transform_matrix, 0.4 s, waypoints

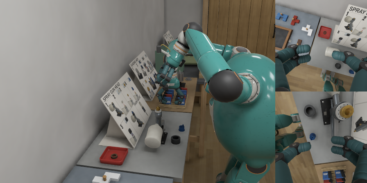R 345 81 180, 1 0 -100, 100 -1 1, 40, tips 0 -29 130, 12 27 130, -12 28 130. L 335 335 388, 54 17 -82, 32 -95 1, 42, tips 0 31 129, 12 -29 130, -12 -29 130. Base. Camera 51 1270 739, 34 -86 -37, -94 -35 -5
right matrix: 0.012 1.000 0.010 0.345 1.000 -0.012 0.001 0.081 0.001 0.010 -1.000 0.180; gripper: 0.040; thumb: 0.000 -0.029 0.130; index: 0.012 0.027 0.130; middle: -0.012 0.028 0.130
left matrix: 0.778 0.317 0.542 0.335 0.267 -0.948 0.171 0.335 0.569 0.012 -0.822 0.388; gripper: 0.042; thumb: 0.000 0.031 0.129; index: 0.012 -0.029 0.130; middle: -0.012 -0.029 0.130
base: 0.000 0.000 0.000

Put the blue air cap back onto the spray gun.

right matrix: -0.506 0.863 0.008 0.317 0.863 0.506 -0.001 0.047 -0.005 0.006 -1.000 0.141; index: 0.012 0.028 0.131; middle: -0.012 0.028 0.131
left matrix: 0.778 0.318 0.542 0.335 0.267 -0.948 0.172 0.335 0.568 0.011 -0.823 0.388; thumb: 0.000 0.031 0.130; index: 0.012 -0.028 0.130; middle: -0.012 -0.028 0.130
